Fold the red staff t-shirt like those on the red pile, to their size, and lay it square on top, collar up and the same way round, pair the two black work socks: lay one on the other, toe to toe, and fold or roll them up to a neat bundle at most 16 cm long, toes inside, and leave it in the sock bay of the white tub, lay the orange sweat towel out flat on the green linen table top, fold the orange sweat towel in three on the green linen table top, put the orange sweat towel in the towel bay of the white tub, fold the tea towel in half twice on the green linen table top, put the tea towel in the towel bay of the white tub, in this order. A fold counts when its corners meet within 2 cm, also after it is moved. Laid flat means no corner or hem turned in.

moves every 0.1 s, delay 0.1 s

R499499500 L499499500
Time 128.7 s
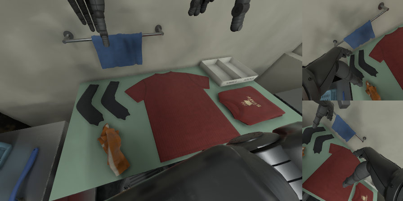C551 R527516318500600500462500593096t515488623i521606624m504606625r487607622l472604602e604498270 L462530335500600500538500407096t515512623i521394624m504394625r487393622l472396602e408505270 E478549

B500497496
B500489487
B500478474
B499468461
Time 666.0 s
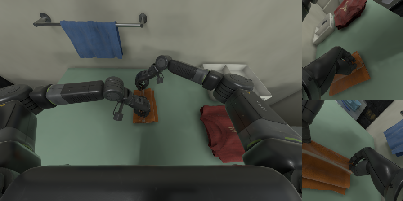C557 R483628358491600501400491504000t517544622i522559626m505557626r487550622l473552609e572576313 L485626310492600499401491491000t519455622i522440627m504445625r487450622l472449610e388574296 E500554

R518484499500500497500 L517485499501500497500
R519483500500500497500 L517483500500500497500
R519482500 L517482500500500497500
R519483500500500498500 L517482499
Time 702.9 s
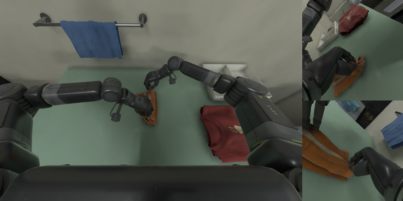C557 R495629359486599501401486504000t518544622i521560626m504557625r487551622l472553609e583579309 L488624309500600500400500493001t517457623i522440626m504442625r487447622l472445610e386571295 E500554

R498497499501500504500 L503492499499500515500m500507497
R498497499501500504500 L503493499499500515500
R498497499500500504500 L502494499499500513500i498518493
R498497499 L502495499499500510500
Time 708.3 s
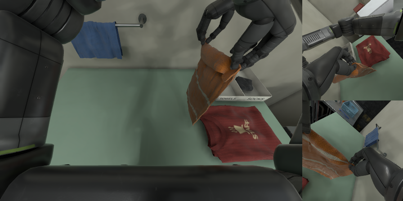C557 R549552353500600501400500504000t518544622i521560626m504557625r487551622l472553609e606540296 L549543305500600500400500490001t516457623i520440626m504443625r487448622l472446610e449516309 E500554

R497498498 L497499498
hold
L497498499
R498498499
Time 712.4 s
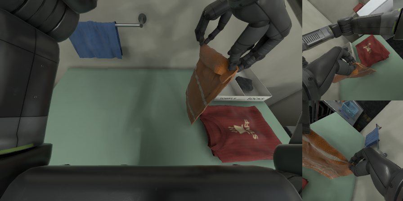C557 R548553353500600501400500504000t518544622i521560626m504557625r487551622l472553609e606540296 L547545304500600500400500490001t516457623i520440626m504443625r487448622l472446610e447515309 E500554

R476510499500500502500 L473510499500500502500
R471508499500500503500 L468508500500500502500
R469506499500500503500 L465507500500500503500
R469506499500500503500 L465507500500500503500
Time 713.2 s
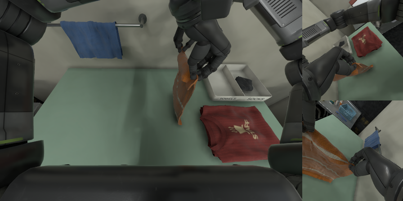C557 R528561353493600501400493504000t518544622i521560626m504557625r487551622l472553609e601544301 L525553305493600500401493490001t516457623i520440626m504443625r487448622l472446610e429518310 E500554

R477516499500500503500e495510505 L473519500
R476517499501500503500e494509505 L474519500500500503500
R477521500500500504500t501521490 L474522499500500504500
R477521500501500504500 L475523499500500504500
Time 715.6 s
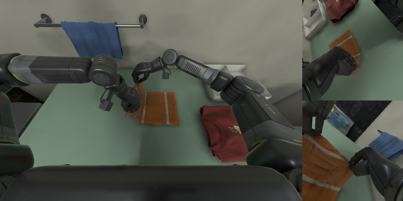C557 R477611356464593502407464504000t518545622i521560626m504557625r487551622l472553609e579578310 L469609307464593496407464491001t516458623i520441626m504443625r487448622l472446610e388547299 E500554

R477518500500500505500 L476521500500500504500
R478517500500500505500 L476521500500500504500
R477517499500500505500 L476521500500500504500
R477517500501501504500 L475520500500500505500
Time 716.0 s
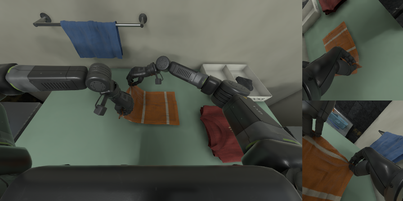C557 R468618356458591502409458503000t518545622i521560626m504558625r487551622l472553609e572583310 L459617308459591496409459491001t516458623i520441626m504443625r487448622l472446610e383551294 E500554

R478516500501501504500 L476519500499500505500t502475488e489504489
R480513500501500504500i498480492 L479516500500500504500
R486510499500500503500 L485512500500500503500
R491506499500500502500 L491508499
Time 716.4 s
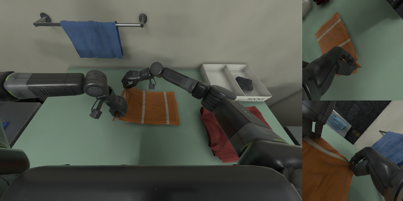C557 R459624356454589503411454503000t517545622i520561626m504557625r487551622l472553609e564589310 L450624308454589496412454491001t516458623i520441626m504443625r487448622l472446610e379553290 E500554

L496503499
hold
R501499499
hold
hold
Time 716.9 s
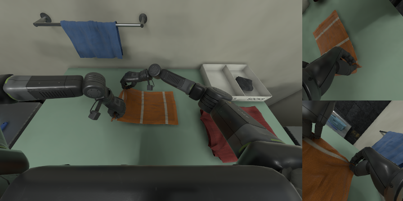C557 R457626356453588503412453504000t516545621i519561626m504557625r487551622l472553609e562591309 L448626308454588496412453491001t516458623i520441626m504443625r487448622l472446610e377554288 E500554

hold
hold
R502499500 L503499500
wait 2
R502499499
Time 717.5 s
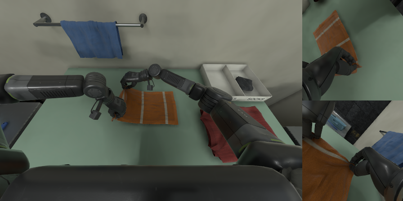C557 R457626356453588503412453504000t516545621i519561626m504557625r487551622l472553609e562591309 L448626308454588496412453491001t516458623i520441626m504443625r487448622l472446610e378554289 E500554

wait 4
R498499499500500501500 L499500499500500501500
R496500499500500502500 L497501499500500502500
R491503499500500505500 L493504499500500504500
R489506499500500507500 L491506499499500505500
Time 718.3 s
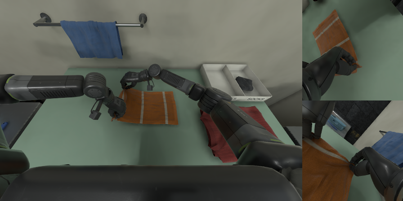C557 R457626356452588503412452504000t516545621i519561626m504557625r487551622l472553609e561592309 L448626308453588496412453491001t516458623i520441626m504443625r487448622l472446610e377554289 E500554

R489508499501500509500 L491508499499500506500
R493510499501500509500 L494510500499500506500
R498512499501500507500 L498512499500500506500
R503513499500500505500 L502513499500500505500
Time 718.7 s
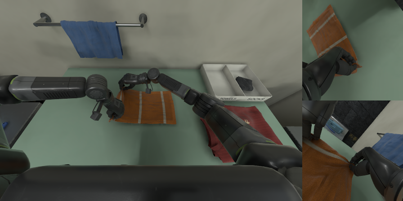C557 R453628357445583503417444503000t516545621i519561626m504557625r487551622l472553609e557598305 L444629308448585495415447492001t516458623i520441626m504443625r487448622l472446610e378555289 E500554

R506513499500500504500 L505513499500500504500
R508514499 L507512499
R510512499500500500500e504503497 L508511499500500500500
R510509499500500498500 L508510499500500498500
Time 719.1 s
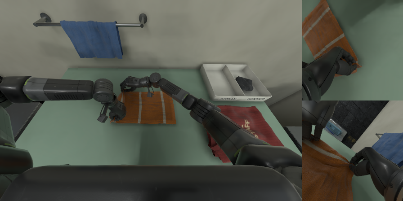C557 R454635356439579503421439503000t516546621i519561626m504557625r487551622l472553609e555603302 L445635308442581494419442492001t516458623i520441626m504443625r487448622l472446610e382557293 E500554

R509506499 L507507499
R506503499500500498500 L505504499501500498500
L503500499501500499500
L501499499
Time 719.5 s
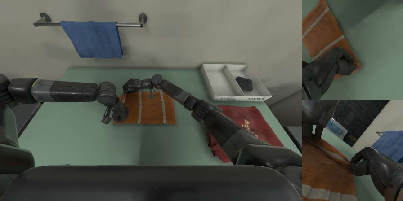C557 R457638356441580503420441503000t516546621i519561626m504557625r487551622l472553609e557603302 L447638308444583494418444492001t516458623i520441626m504443625r487448622l472446610e383560294 E500554

R501499499
hold
hold
R502499499500500499500 L502499499500500499500
R503500499500500497500 L503500499500500497500
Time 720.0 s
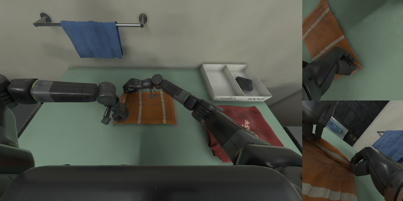C557 R457638356441581503419441503000t516546621i519561626m504557625r487551622l472553609e557603302 L447638308445583495417444492001t516458623i520441626m504443625r487448622l472446610e383560294 E500554

R504501500500500494500 L504501499501500493500
R505502500500500491500 L504502499501500490500
R506502500500500488500t502520490 L505503499501500488500
R506502499500500486500 L505504499501500487500
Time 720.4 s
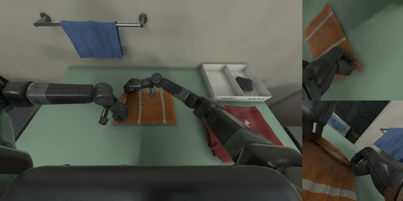C557 R458639357449586503414449504000t516545621i519561626m504557625r487551622l472553609e558601304 L449639308453588495412453491001t516457623i520440626m504443625r487448622l472446610e380561291 E500554

R506502499499500486500 L504504499502500487500e485502482
R505503500499500486500 L503503499502500486500m500507497
R504503500499500486500 L503503499502500486500
R503502500500500486500 L502503499501500486500
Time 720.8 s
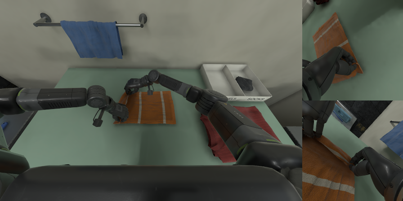C557 R461641357466594502406466504000t516545622i519561626m504557625r487551622l472553609e559593308 L451641308470595497405469491001t516457623i520440626m504443625r487448622l472446610e375562285 E500554

R503502500500500487500e492479511 L502503499501500487500
R503502500500500488500 L501502499501500488500
R503502500500500491500 L502502499501500491500
R503502500500500494500 L501501499501500494500
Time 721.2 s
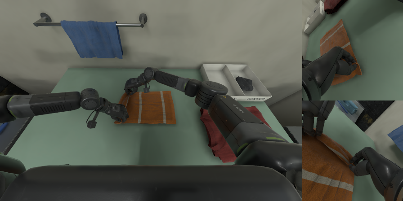C557 R462642357482598501402482504000t516545622i519561626m504557625r487551622l472553609e556586312 L452642308486599499401486490000t516457623i520440626m504443625r487448622l472446610e371563278 E500554

L502501499
R503502500500500498500
hold
hold
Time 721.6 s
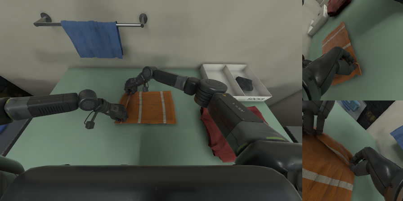C557 R463642357486599501401486504000t516545622i519561626m504557625r487551622l472553609e555584313 L452642309490599500401490490000t516457623i520440626m504443625r487448622l472446610e370564276 E500554

R500501499 L500500499
R499500499 L499499499500500499500
R495499499 L496498499500500497500
R491498499 L493498499500500496500
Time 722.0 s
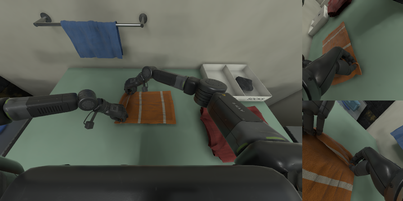C557 R462642357486599501401486504000t516545622i519560626m504557625r487551622l472553609e554583313 L452642309491600500401491490000t516457623i520440626m504443625r487448622l472446610e369563275 E500554

R487498499500500499500 L491499499500500497500
R485498499 L490499499500500498500
R484499499500500498500 L490499499500500498500
R484499499500500498500 L489499499
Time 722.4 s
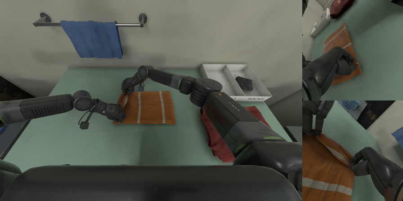C557 R458641357487599501401487504000t516544622i519560626m504557625r487551622l472553609e550583313 L449642308494600500401494490000t516456623i520440626m504443625r487448622l472446610e367563271 E500554

R484499499500500498500 L489500499500500498500
R484499499500500498500 L489500499500500498500
R484500499 L489500499500500498500
R483500499500500498500 L489500499i500520492
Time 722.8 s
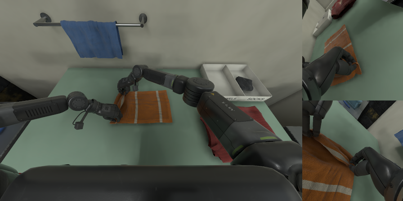C557 R451641357490600501401490504000t516544622i519560626m504557625r487551622l472553609e542582313 L444642308498600500400498490000t516456623i520439626m504443625r487448622l472446610e365562266 E500554

R484501500 L488500499500500499500
R485500500 L490500499501500498500
R490501499501500499500 L492500499t502476488
R493501499 L495500500500500499500
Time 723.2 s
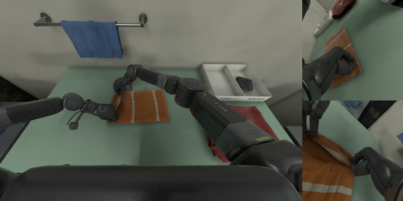C557 R445641357492600500400492504000t516544622i519560626m504557625r487551622l472553609e533581312 L440642308500600500400500490000t516456623i520439626m504443625r487448622l472446610e364562262 E500554

R494503498500500497500 L495502500500500498500
R494506498500500496500 L494505500500500496500
R495507498 L494505499
L496505499500500497500
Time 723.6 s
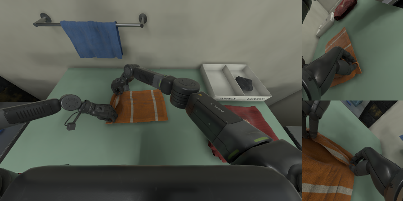C557 R442642357496600501400496504000t516544622i519560626m504557625r487551622l472553609e528580311 L438642309504600500401504490000t517456623i521439626m504443625r487448622l472446610e363562260 E500554

R499506498
hold
hold
R500504498i501481493 L499502499
R500501498t501515494i501485495m501494498r500502500l500502500 L499501499t501484492i500517494m500506497r500499500l500498500
